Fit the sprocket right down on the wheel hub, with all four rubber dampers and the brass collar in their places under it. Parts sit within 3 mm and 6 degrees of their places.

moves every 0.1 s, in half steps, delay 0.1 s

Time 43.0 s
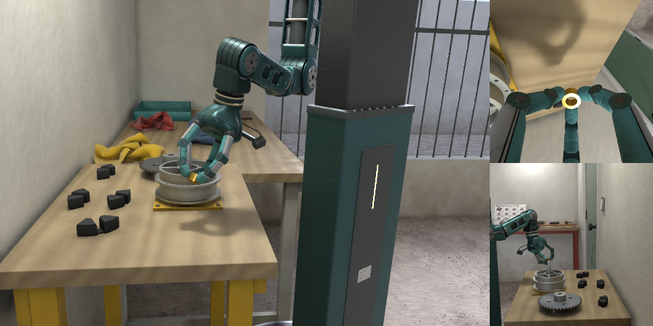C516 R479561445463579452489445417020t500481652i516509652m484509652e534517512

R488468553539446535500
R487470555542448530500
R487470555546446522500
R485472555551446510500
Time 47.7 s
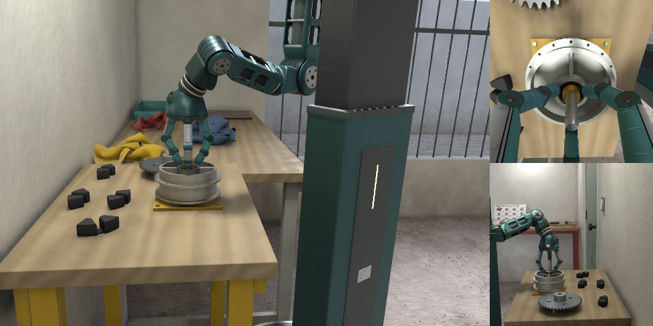C516 R471562479502600500592499461047t500468652i526515653m471517653e535517515

R496412496495500510500m497502500
R490416481484500529500
R481434466472500550500
R472462454463496561500
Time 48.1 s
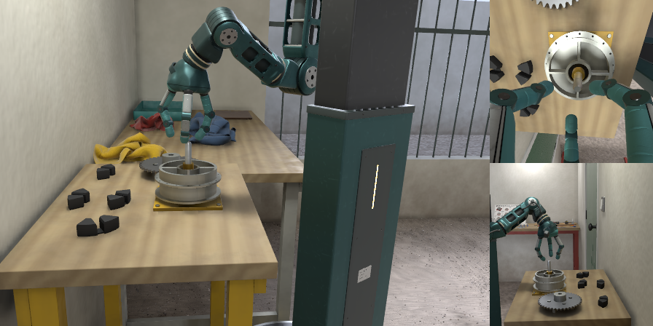C516 R468545475482598489591512460056t500464652i531518653m468519652e537517517

R465488443463490563500
R454514430470484554500
R444532421478480542500
R437548415490478527500
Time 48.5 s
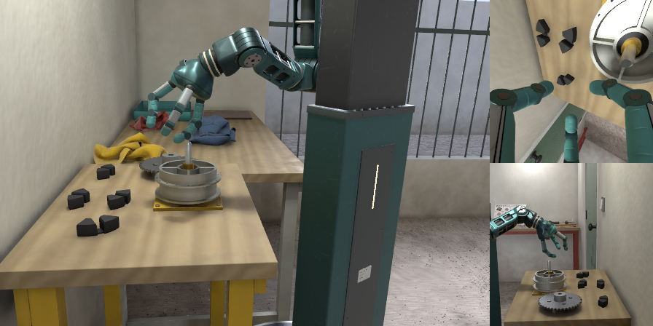C516 R459545463452582468586536463056t500464652i531518653m468518652e543516525

R435558414501478512500
R434564420512478501500
R434568428521478492500
R439568437530478476500
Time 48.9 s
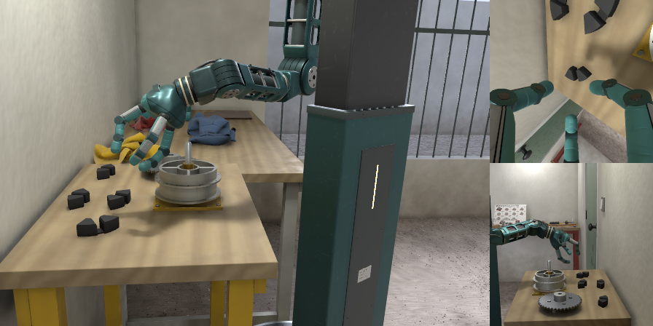C516 R446556446452579463588543477056t500464652i531518653m468518652e535517515

R442564445539478461500
R452556454542480455500
R461546465538484455500
R474534478529488464500
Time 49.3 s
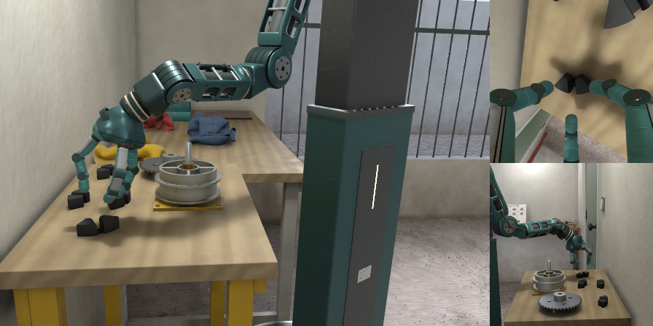C516 R436570436479596481598521500056t500464652i531518653m468518652e514512495

R483522489520490474500
R494516496511494485500
R498508500507498493500
R500506500
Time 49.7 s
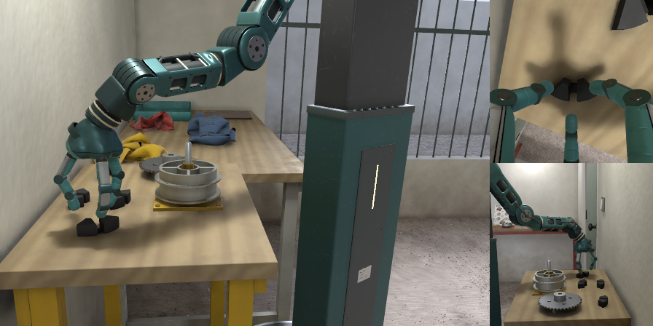C516 R433575434497600494600503508056t500464652i531518653m468518652e500502482

hold
hold
hold
R502512502
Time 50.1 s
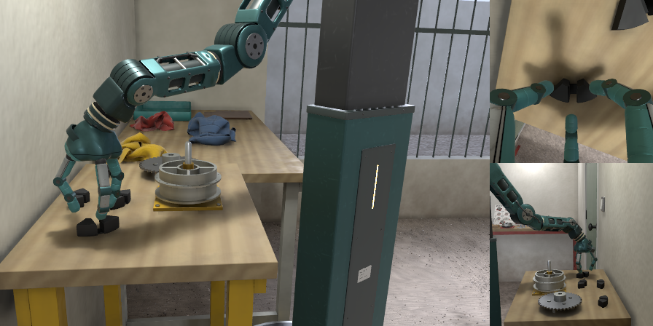C516 R433575433497600495600503508056t500464652i531518653m468518652e498500481

R502522502
R500528500
R498526498t500502500i498499500m502499500
R500520498t500503499i496498499m504498499
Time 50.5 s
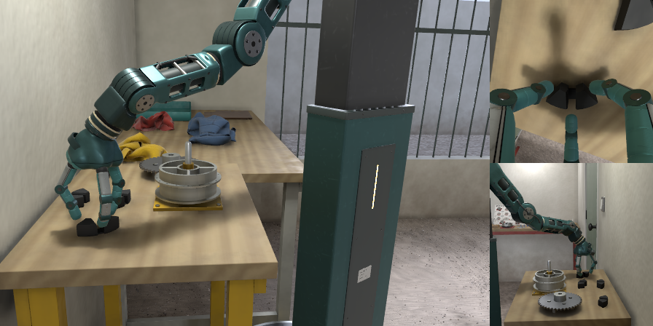C516 R433580433497600495600503508056t500464652i531518653m468518652e497499480

R502514500t500506499i492495498m508495498
Rt500501500i498499500m501499500
Rt500499501i502501501
hold
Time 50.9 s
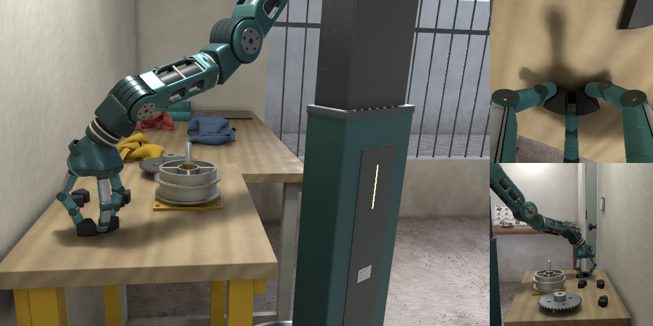C516 R433582433497600495600503508046t500468652i527515652m473516652e496498479

Rt500504500i496498500m503498500
Rt500505500i496497500m504498500
Rt500505500i496497500
Rt500501500i499500500m504498500
Rt500502499i497498499m502499499
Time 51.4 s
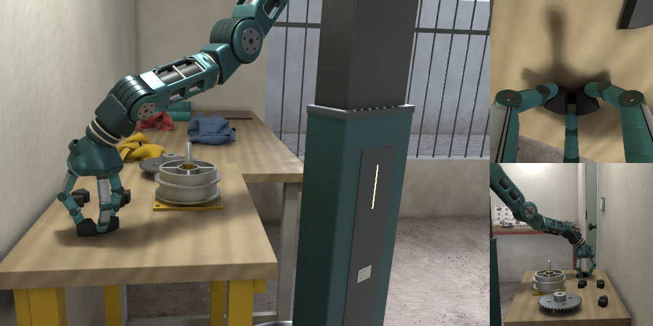C516 R433582433497600495600503508042t500471653i526515653m475514652e496498479

Rt500506498i492496497m506497498
Rt500507497i491495496m507496497
Rt500507498i491495497
Rm507496497
hold
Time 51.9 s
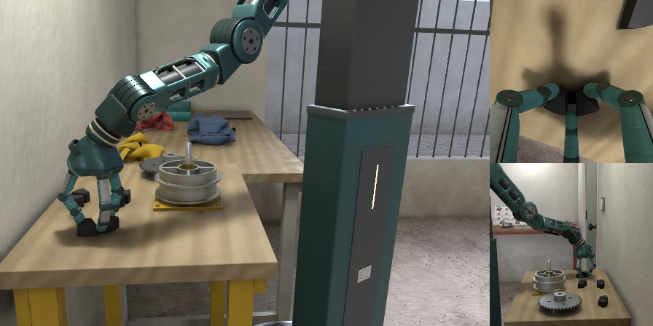C516 R433582433497600495600503508039t500472652i524514652m476514652e496498479

Rm507496498
hold
hold
R500494500498500502500
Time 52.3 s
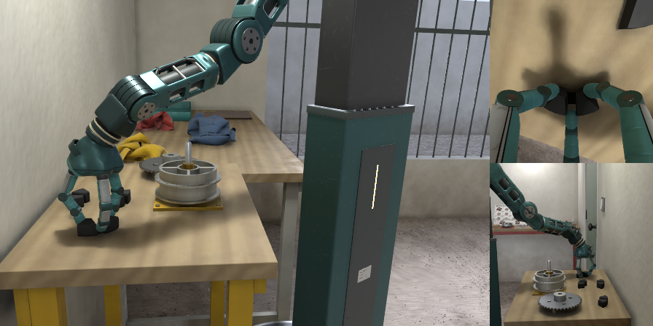C516 R433582433497600495600503508039t500472652i524514652m476514652e496498479

R502488500496500504500
R508480503493500509500
R514470503489500515500
R524460506482498523500
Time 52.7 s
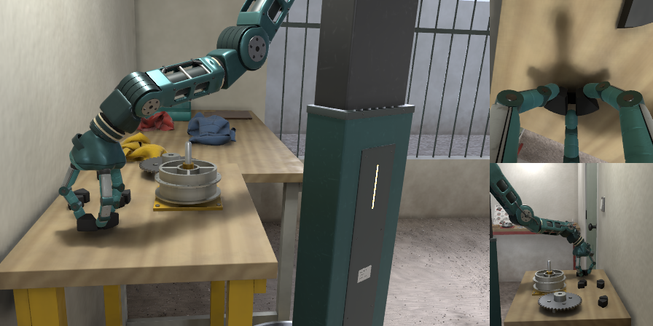C516 R434579433493599491599508507039t500472652i524514652m476514652e500502482

R530450506477496530500
R539440511473496538500
R547430516470494542500
R556422525470492542500
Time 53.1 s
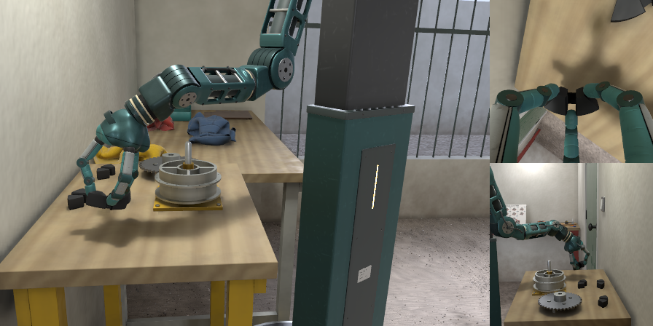C516 R441566435468590471593535506039t500472652i524514652m476514652e522515501

R561416533475492538500
R565416539484490527500
R564418545495490516500
R566424554503490508500
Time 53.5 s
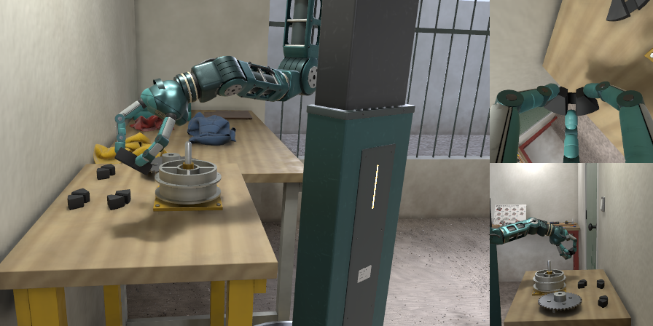C516 R452550442454578459585553506039t500472652i524514652m476514652e535517515

R567432564508490505500
R564446574516490495500
R562464579526490482500
R554492577537488467500
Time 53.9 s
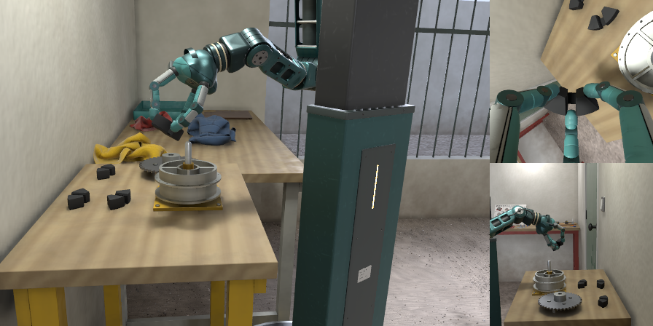C516 R466537456456582462584552516039t500472652i524514652m476514652e546516528

R544520570544488455500
R533554559542486451500
R524582548536488455500
R513592533525492466500
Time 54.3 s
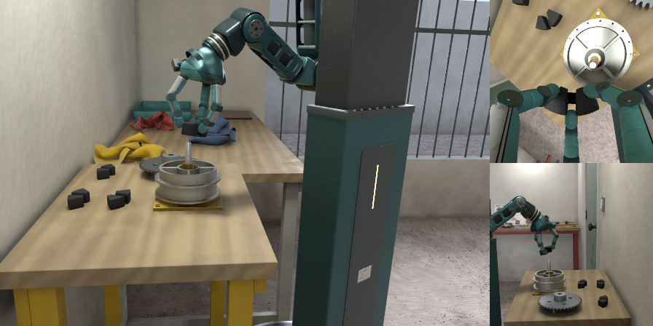C516 R475544471486598485592519534039t500472652i524514652m476514652e547516526

R508582521514496481500
R503560510507498493500
R502538504
R500516500
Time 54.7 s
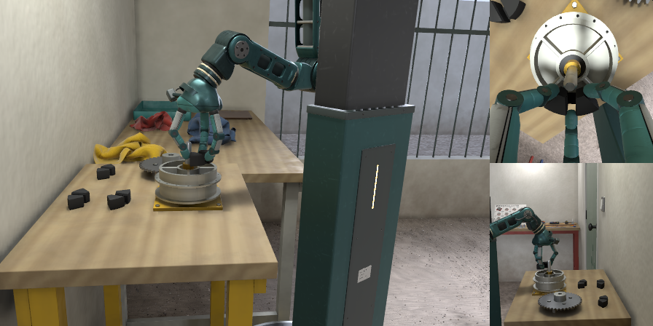C516 R477559475499600495592503538039t500472652i524514652m476514652e546516523

hold
R500500500
hold
hold
R500504500498500498500
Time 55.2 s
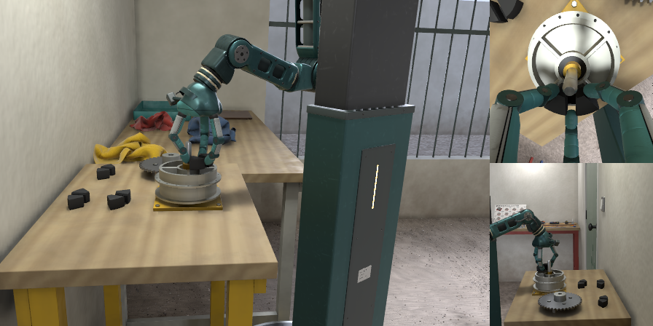C516 R477560475498600495593504538039t500472652i524514652m476514652e546516524

R500508500
R500512500
R500512498
R500510500
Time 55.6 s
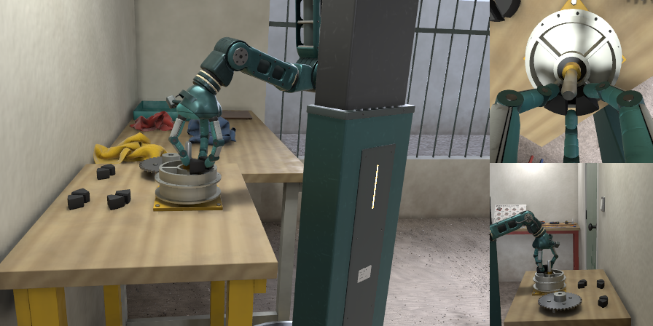C516 R477562475499600494593503538039t500472652i524514652m476514652e546516524

R500506500
hold
R500504500t500505499i494496498m505497498
Rt500502499i498499499m502499499
